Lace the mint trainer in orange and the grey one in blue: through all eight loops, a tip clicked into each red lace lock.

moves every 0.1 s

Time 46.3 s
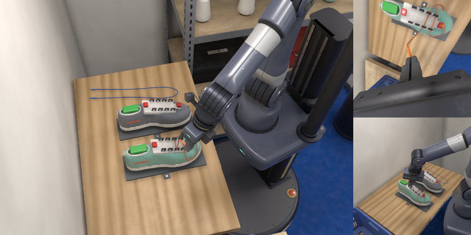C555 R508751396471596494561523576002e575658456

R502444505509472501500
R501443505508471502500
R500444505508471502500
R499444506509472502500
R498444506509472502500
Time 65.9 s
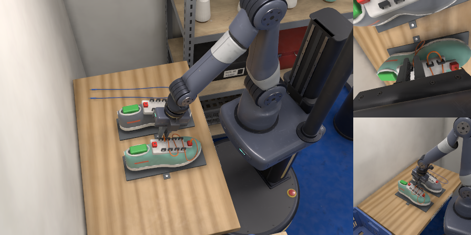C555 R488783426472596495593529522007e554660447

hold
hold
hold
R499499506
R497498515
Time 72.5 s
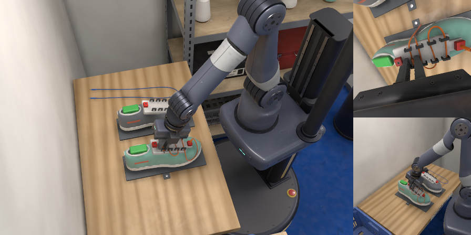C555 R488782414472596494593529522012e553661443

R503491502
R505483504
R507483497
R507489487
R504499480
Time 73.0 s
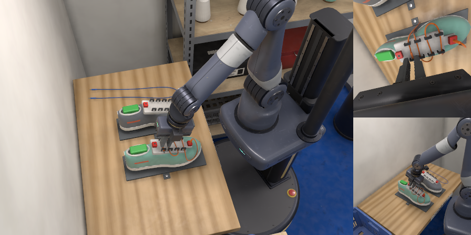C555 R490776412471596494593529522012e559660445

R502507480
R498514489
R495517499
R496512503
R498504502500500500488
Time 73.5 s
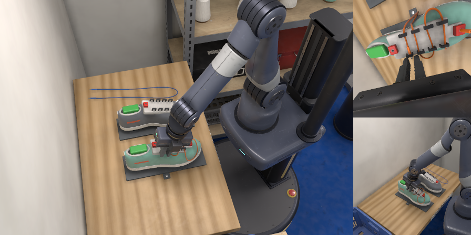C555 R489782407472596494593529522012e552662440

hold
hold
hold
hold
R502499496
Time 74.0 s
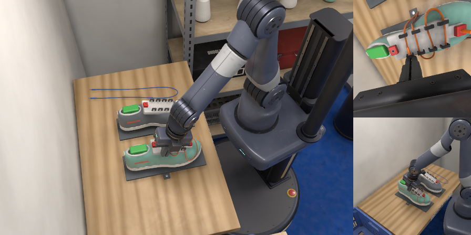C555 R489782407472596494593529522002e552662440

R503499490
R504499485
R505498484500499500500
R509495484502489501500
R513491485506478501500
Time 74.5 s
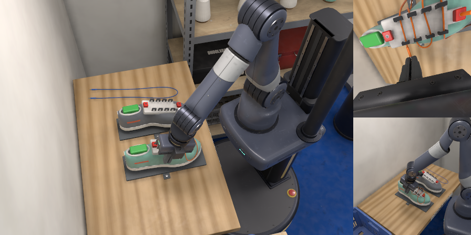C555 R492781399471596494591529528002e553662438

R515487487508471501500
R515484490509467502500
R513481496510466502500
R511480501511466502500
R508479504510466502500
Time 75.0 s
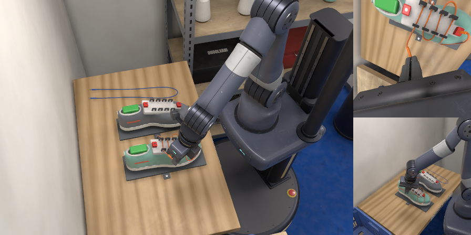C555 R499772395472596494557522579002e561660442

R506477506510465502500
R505476508510465502500
R504476508510465502500
R503477508510466502500
R502478508511466503500
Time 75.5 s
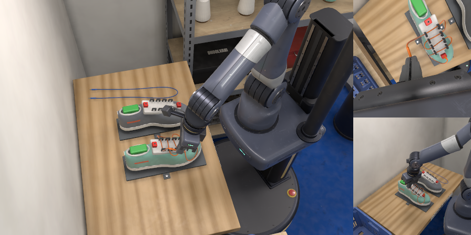C555 R502760399472596494497506600002e570658451

R501493510511465503500
R500510512511463502500
R498519513511463502500
R497520513511463503500
R496519514511463503500
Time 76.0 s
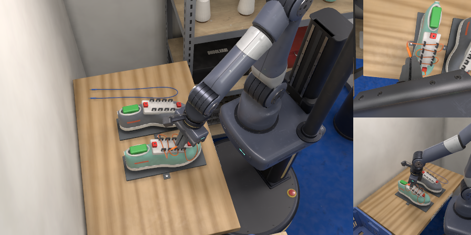C555 R501764405472596494436486575002e571658452

R494518513511463503500
R492517512511463503500
R490517513512463503500
R487515513511463503500
R485514513511464502500
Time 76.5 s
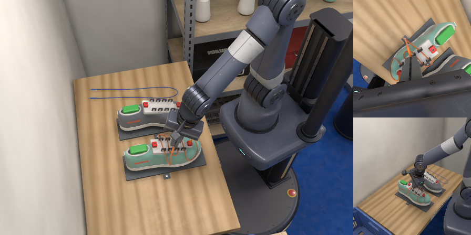C555 R497773411472596494405472513002e565659448

R486513513509471502500
R488512512506479502500
R493507508504488501500
hold
R500500501
